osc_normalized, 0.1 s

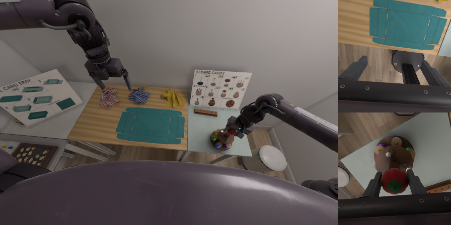R 393 -353 185, 0 0 -100, 42 91 0, 50. L 462 248 463, 0 0 -100, 0 -100 0, 110. Base. Camera 124 2 821, 52 3 -85, 5 -100 0

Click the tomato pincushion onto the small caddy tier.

[-0.005, 0.001, -0.020, -0.012, -0.013, 0.005, 0.26, 0.000, 0.000, 0.000, 0.000, 0.000, 0.000, -1.00, 0.000, 0.000, 0.000]
